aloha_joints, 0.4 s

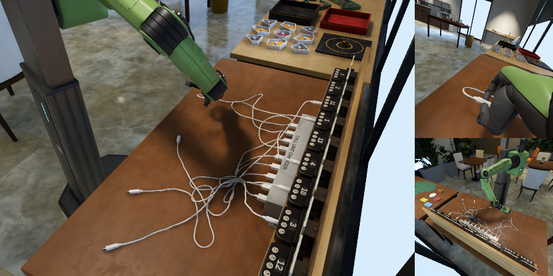R joints -53 83 98 26 73, 316 -372 838, 3 36 -93, 89 42 19, 0, tips 17 36 105, 19 56 107, 6 45 63, -10 43 56. Torso joints 729. Base. Camera -367 -1137 1536, 50 57 -65, 75 -66 1
[-0.929, 1.445, 1.703, 0.446, 1.278, 0.00, 0.017, 0.036, 0.105, 0.019, 0.056, 0.107, 0.006, 0.045, 0.063, -0.010, 0.043, 0.056, 0.729, 0.000, 0.000, 0.000]

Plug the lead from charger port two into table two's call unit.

[-1.046, 1.508, 1.511, 0.636, 1.301, 0.00, 0.020, 0.053, 0.095, 0.022, 0.040, 0.097, 0.006, 0.045, 0.063, -0.010, 0.043, 0.056, 0.729, 0.000, 0.000, 0.000]
